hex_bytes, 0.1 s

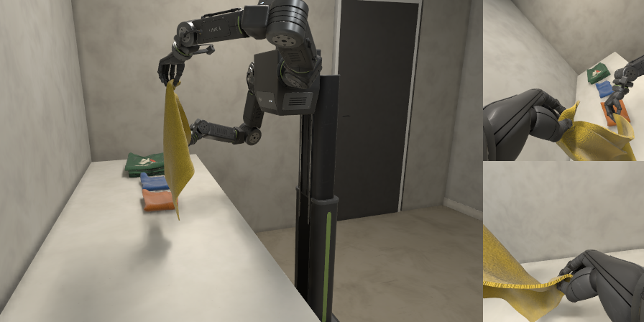R -261 293 1289, 12 53 -84, -99 -2 -16, 0, tips 13 41 101, 18 50 106, 3 46 104, -10 42 103, -23 44 92. L -224 15 1129, -19 96 19, 65 27 -71, 0, tips 18 -40 101, 18 -53 106, 2 -47 104, -11 -43 102, -23 -45 91. Base. Camera 1372, 0 24 97, 100 2 0

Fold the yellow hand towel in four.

8157DF7B68227707DAFFF8008008008008008008008008008008008008008008007FC89384D7C382086BFFF800800800800800800800800800800800800800800800800800800
